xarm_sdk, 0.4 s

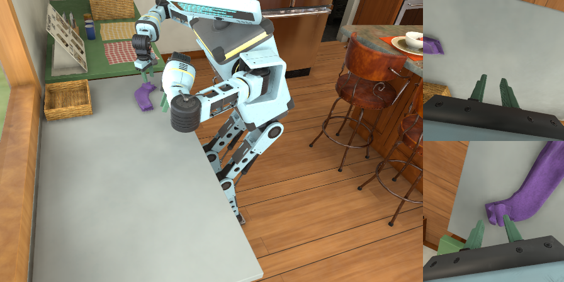R 372 -328 872, -12 -9 -99, 76 64 -15, 42. L 379 78 959, 34 -1 -94, 2 100 0, 30. Base. Camera 596 1180 1741, -28 -70 -65, -94 33 5
right.set_servo_cartesian([371.9, -328.0, 872.2, -171.4, -0.2, 130.0])
right.set_gripper_position(324)
left.set_servo_cartesian([378.5, 77.8, 959.0, -179.8, 19.6, 178.8])
left.set_gripper_position(232)
base.move(0.0, 0.0, 0.0)

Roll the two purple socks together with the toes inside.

right.set_servo_cartesian([357.4, -338.1, 868.4, -185.0, -0.1, 130.2])
right.set_gripper_position(347)
left.set_servo_cartesian([378.3, 77.7, 959.0, -179.9, 19.6, 178.8])
base.move(-0.1, -0.1, 0.0)
